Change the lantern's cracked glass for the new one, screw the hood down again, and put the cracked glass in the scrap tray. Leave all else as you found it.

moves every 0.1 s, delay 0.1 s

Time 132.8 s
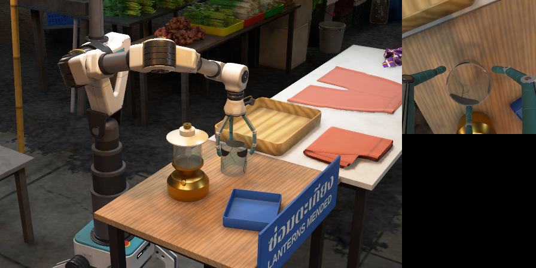C525 R536753764500600500511500401121t500433700i558533699m442534700e473643709

hold
R499503501
hold
hold
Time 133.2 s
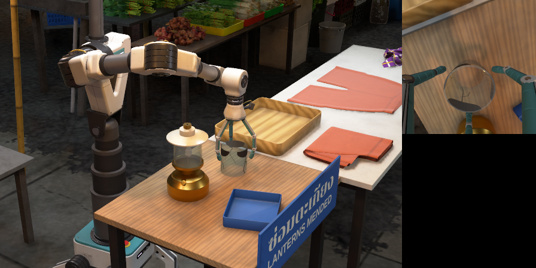C525 R536755764500600500511500401121t500433700i558533699m442534700e473645709

hold
Rt500503500i498498500m502499500
Rt500508500i493496500m507496500
Rt500512500i489494500m510494500
Rt500512500i489494500m510494500
Rt500502500i498499500m502499500
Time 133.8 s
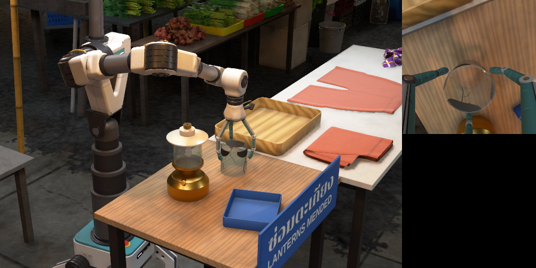C525 R536755764500600500511500401101t500443700i549528699m450529700e473645709

Rt500507500i491495500m509495500
Rt500513499i482490499m517490499
Rt500518498i477487497m523487497
R500497501i478487497
R500490501m522487497
R500482499
R501474491
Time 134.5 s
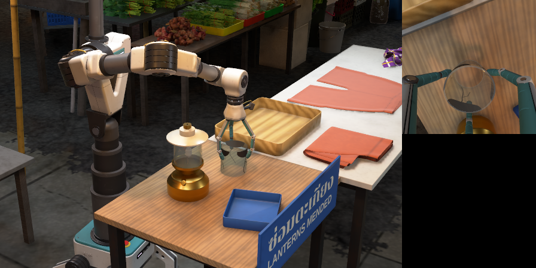C525 R536754764500600500511500401093t500448699i546527700m454527700e473644708

R502470479e487487488
R506470462e482490480
R508472447e479492476
R510477436e478497473
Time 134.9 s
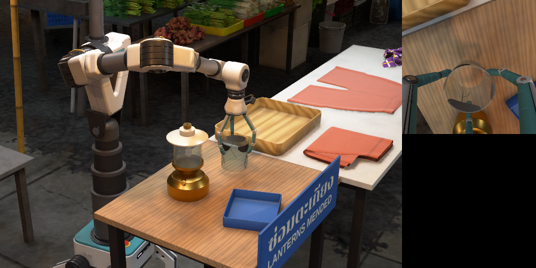C525 R537746757500600500512500401093t500448699i546527700m454527700e468640703

R510481431e477501472
R511484428e478505473
R511487428e482507477
R511490427e484508480
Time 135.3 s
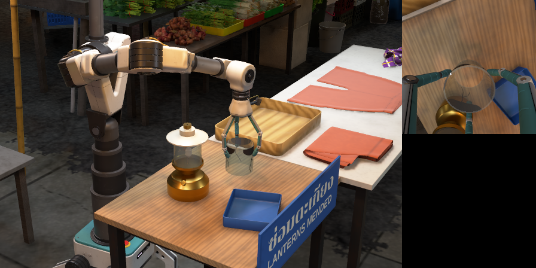C525 R540740735500600500511500401093t500448699i546527700m454527700e460640695

R511491427
R511493427
R511495427
R511499428e498517491
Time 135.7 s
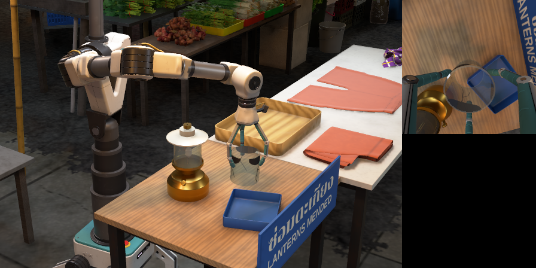C525 R544738711500600501511501401093t500448699i546527700m454527700e456644689

R510502433e502516495
R508506443499500500500
R506509457
R503507474
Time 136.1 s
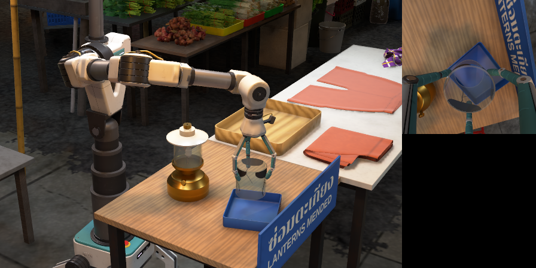C525 R547740690500600501511501401093t500448699i546527700m454527700e456648688

hold
hold
Rt500515499i478488497
hold
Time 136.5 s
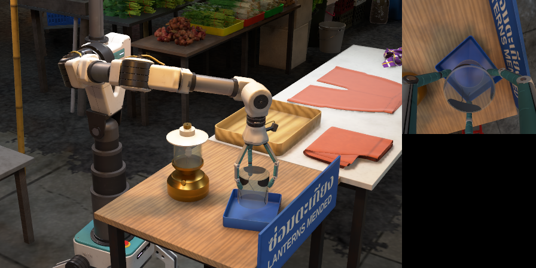C525 R547741685500600500512500401093t500448699i546527700m454527700e456650688

hold
R499510501
R499522502
R499531501
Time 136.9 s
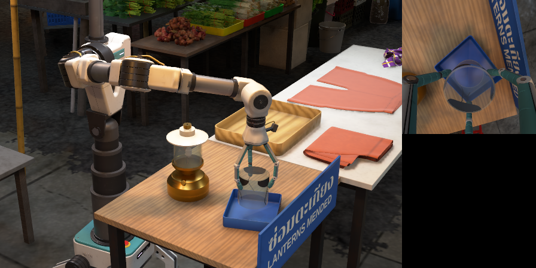C525 R547744685500600500512500401093t500448699i546527700m453527700e457651688

R500532501
R499526502e507515502
R499518502e504509502
R499510502
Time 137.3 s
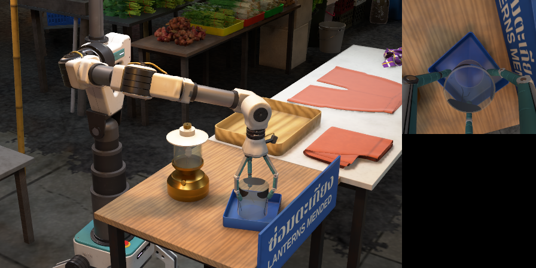C525 R547754685500600500512500401093t500448699i546527700m453527700e458656688

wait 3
Rt500508499i489494499m511493499
R499499501t500500501i500500501m500500501
R499498501t500499500i501500500m499501500
R499496501t500499500i501501500m499501500
R499486501t500498500i501501500m499501500
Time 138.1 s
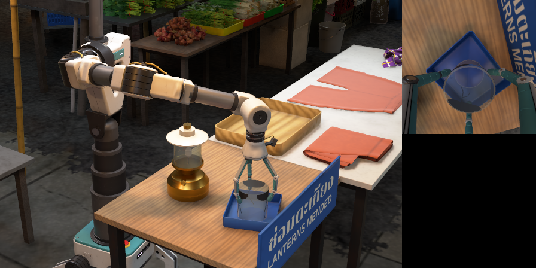C525 R547754685500600500512500401097t500446699i547528700m451528700e458656688

R499472501t500497500i502501500m498501500
R499456501t500492500i507503500m493504500
R496446499t500487500i511506500m489506500
R490439492t500484500i514508500m486508500e489474497
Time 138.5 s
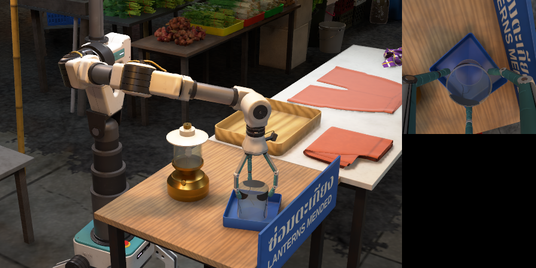C525 R547746685500600500512500401109t500440699i552530700m447531700e456651687

R483437485t500484500i515508500m485508500e481471494
R477436478t500484500i515508500m485508500
R472439473t500488500i511506499m490506499
R469441469m496503499
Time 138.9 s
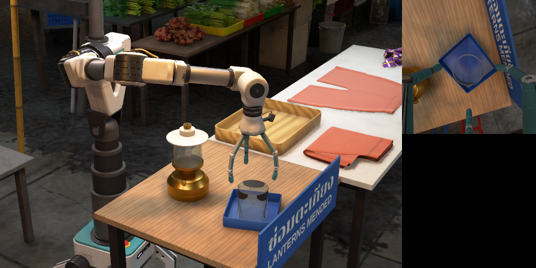C525 R542727680500600500512500401153t500417700i571541700m427542700e449642684

R466445467
R466450467e472483489
R468458469
R473472474
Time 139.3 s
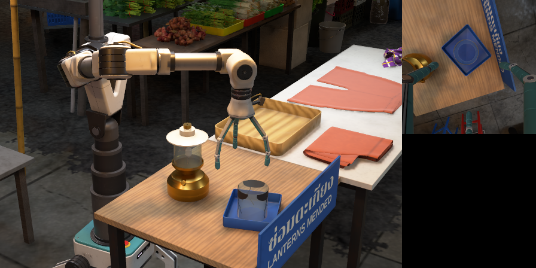C525 R532710669501600500512500401160t500414699i575543699m425543699e438636681

R479485480
R486494488
hold
R497498499
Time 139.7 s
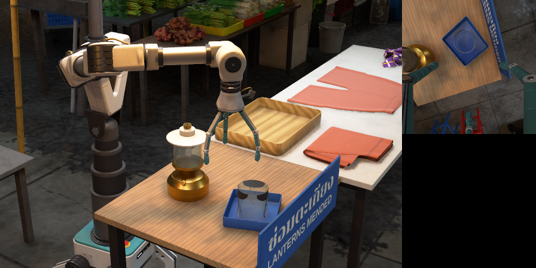C525 R525705663500600500512500401160t500414699i575543699m425543699e434635679

hold
hold
hold
hold
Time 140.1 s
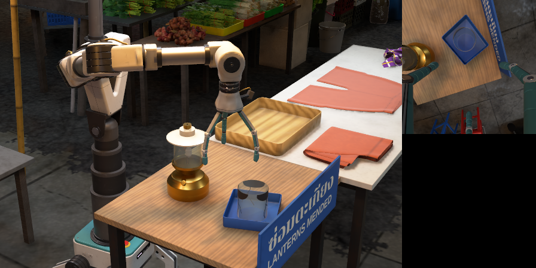C525 R525705662500600500512500401160t500414699i575543699m425543699e434635679

hold
hold
hold
hold
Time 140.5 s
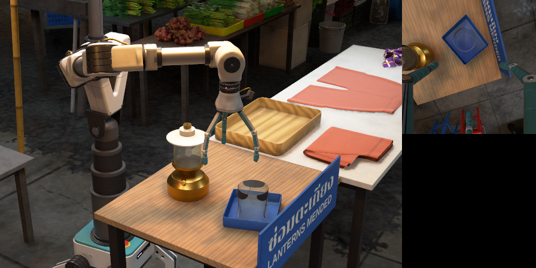C525 R525705662500600500512500401160t500414699i575543699m425543699e434635679

done
